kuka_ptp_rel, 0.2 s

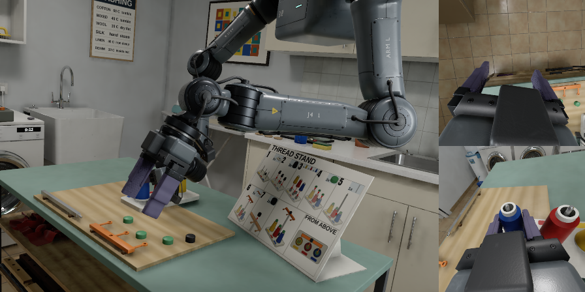R joints 44 19 -133 65 12 -89 146, 436 -286 904, 74 -57 -36, -61 -79 0, 45. L joints -17 10 -1 114 11 -71 18, 427 333 1050, 44 18 -88, 39 -92 0, 94. Torso joints 705. Base. Camera 419 979 1280, -18 -97 -19, -98 16 10

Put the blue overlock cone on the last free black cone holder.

R: PTP_REL {A1 -0.35, A2 -0.25, A3 0.12, A4 -0.73, A5 0.00, A6 0.33, A7 0.02}
R: GRIP(35.4)
